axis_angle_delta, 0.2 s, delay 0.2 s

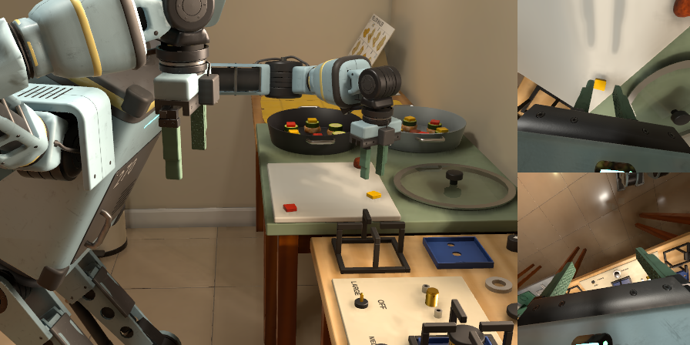R 339 -366 310, 0 0 -100, 0 100 0, 110. L 587 245 70, -2 0 -100, 73 68 -1, 35. Base. Camera 606 -1213 629, -18 91 -36, 98 19 0

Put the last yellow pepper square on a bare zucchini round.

right position: 0.0 0.0 0.0; rotation: 0.98 -0.22 -0.02 0.1
left position: 0.7 -1.5 -2.2; rotation: -0.19 -0.41 0.89 1.1
base: 0.0 0.0 0.0
